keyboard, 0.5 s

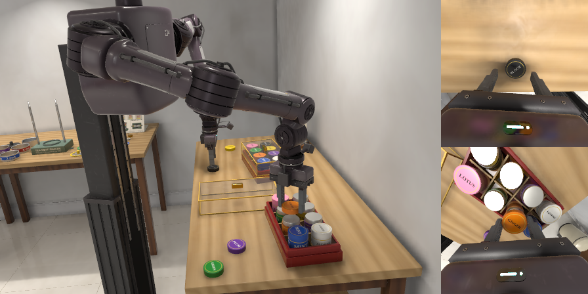R 163 494 872, 0 100 0, 76 0 -64, 53. L -75 561 1445, 0 100 -1, -6 -1 -100, 72. Base. Camera 613, -2 33 94, 100 7 0

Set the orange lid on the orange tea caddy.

R> a1 f35 s3 x9 L> a2 f29 s2
